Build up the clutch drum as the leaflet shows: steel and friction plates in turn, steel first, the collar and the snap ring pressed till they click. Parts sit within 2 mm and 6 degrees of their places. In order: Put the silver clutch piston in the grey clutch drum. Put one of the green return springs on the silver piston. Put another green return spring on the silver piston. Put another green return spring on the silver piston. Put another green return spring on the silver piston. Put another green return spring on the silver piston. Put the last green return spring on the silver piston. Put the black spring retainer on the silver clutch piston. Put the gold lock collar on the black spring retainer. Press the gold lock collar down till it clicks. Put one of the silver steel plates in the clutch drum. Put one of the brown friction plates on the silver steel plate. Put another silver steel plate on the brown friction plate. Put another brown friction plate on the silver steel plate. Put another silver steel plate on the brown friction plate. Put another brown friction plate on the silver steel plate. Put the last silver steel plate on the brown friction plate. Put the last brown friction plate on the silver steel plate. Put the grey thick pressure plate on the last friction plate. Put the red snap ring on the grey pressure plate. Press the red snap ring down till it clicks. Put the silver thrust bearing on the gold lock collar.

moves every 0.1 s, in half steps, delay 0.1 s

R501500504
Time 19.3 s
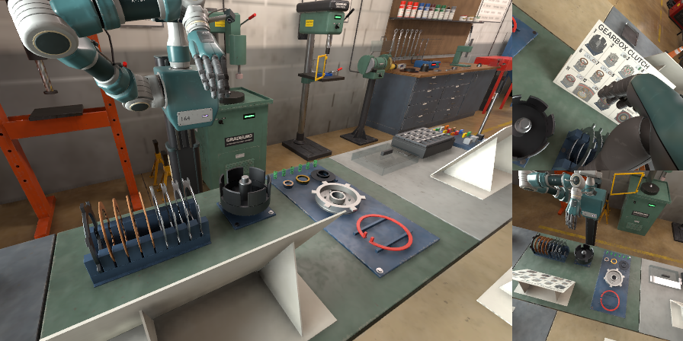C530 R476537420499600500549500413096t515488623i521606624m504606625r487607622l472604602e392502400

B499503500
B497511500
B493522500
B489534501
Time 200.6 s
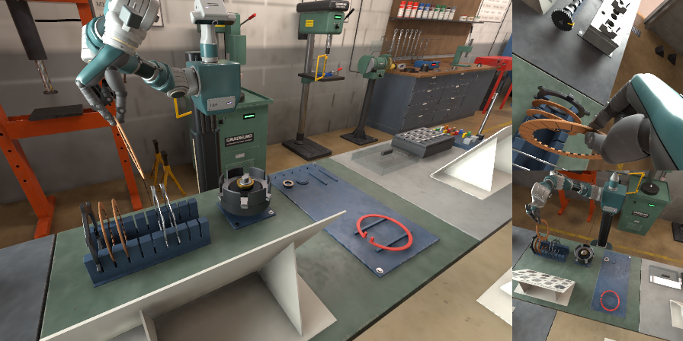C530 R432544380520598502411519460000t515539624i517552626m507545563r490543556l478542551e391513450

R532510552506520466500e467512507
R533512549507518465500
R533512549507518465500
R534512551507518465500
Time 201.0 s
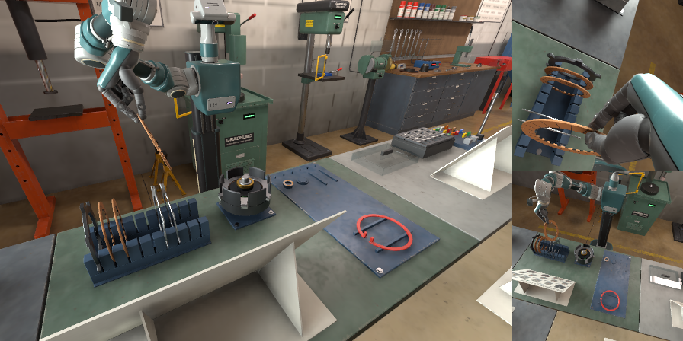C530 R440547390543590502413542473000t515539624i517552626m507545563r490543556l478542551e384516451

R534512551506518466500
R534512551506518466500
R534514551507518465500
R534514551507518465500
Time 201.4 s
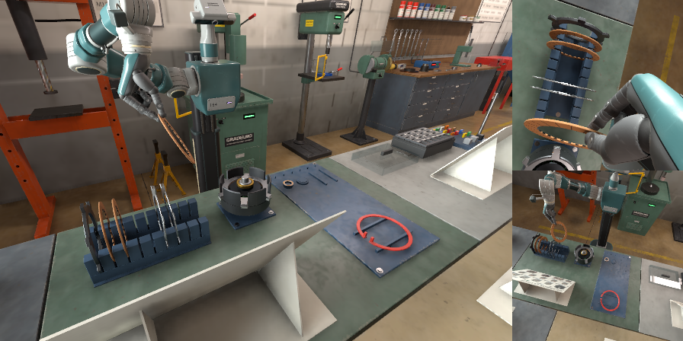C530 R448549400564577498423563486000t515539624i517552626m507545563r490543556l478542551e375522453

R534514551506518466500t503512496
R534514551506518466500
R534514551506518466500
R536516551507518465500
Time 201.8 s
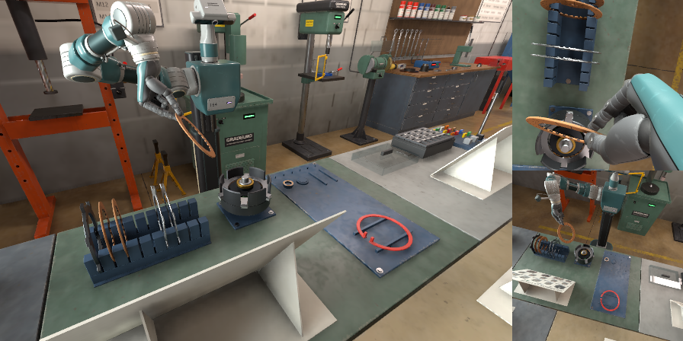C530 R454551408578562493437578497000t515539624i517552626m507545563r490543556l478542551e368529456

R538520550505518464500
R537528546502518467500
R537538540498518469500
R538548534495520472500
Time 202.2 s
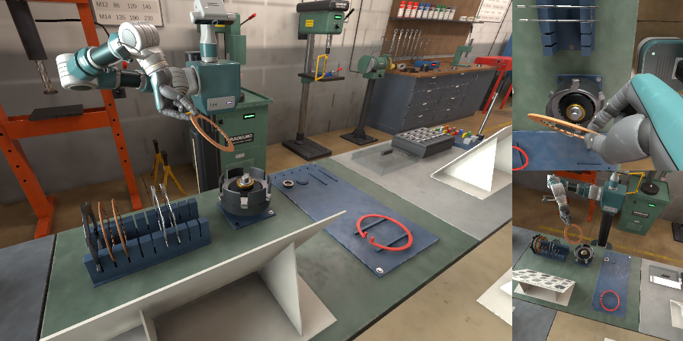C530 R463556418589541481460591507000t515538624i517552626m507545563r490543556l478542551e361536460

R539558529493520475500
R538564525492520475500
R540568525490522476500
R540568527490522476500
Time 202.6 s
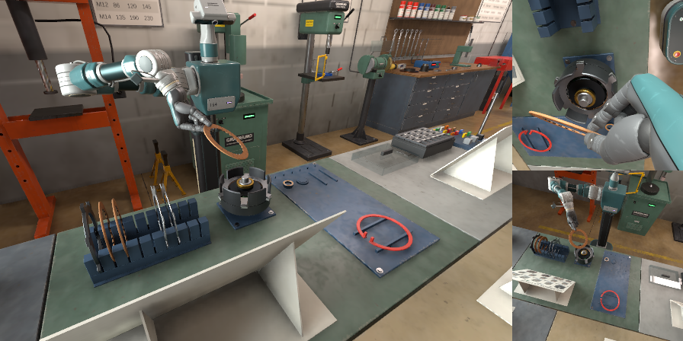C530 R470567422591526468475597507000t515538624i517552626m507545563r490543556l478542551e357542462

R542568526490522476500
R542570526490522476500
R538562525491518480500e522506480
R523536519495510487500e511506487
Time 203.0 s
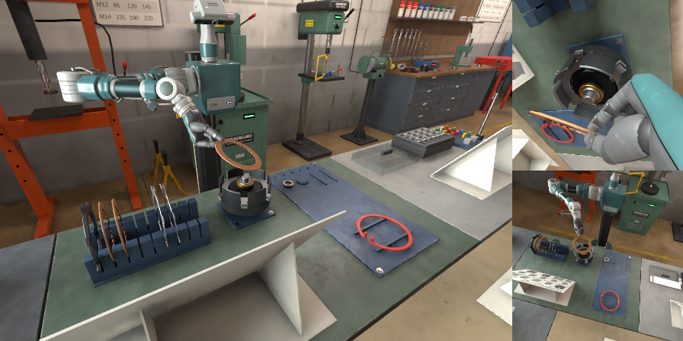C530 R478580427588508453493600504000t515538624i517552626m507545563r490543556l478542551e360545459

Re503502497
hold
hold
hold
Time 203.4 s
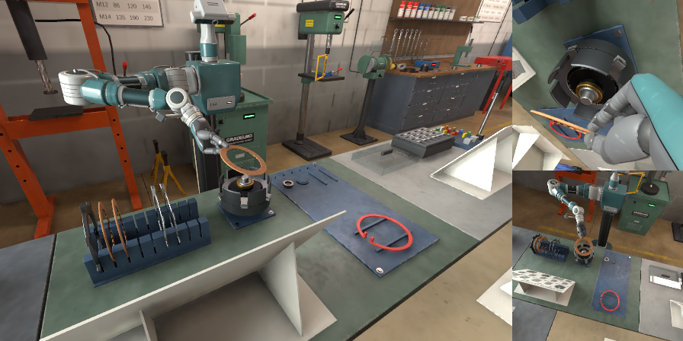C530 R480583428587504450497600503000t515538624i517552626m507545563r490543556l478542551e361545458

R510514499509506496500
R516530500521512493500
R516538500521512493500
R510534499513508495500
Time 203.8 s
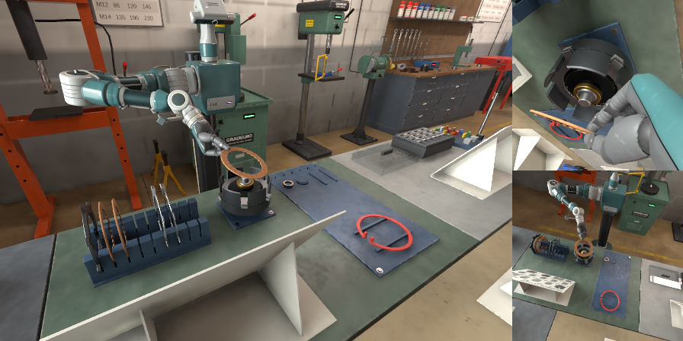C530 R482588427584507446501599513000t515538624i517552626m507545563r490543556l478542551e364545456

R504534501505504497500t504512496
R501532502
R501532502
R503532503501500502500
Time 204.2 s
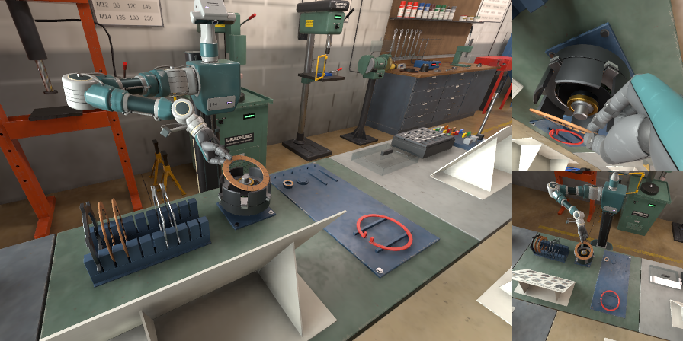C530 R482594427583507444502599516000t516538624i517552626m507545563r490543556l478542551e365548454

R499532504507500511500
R498528507511500520500e517480487
R496524507515500527500e521472484
R494524508516502529500
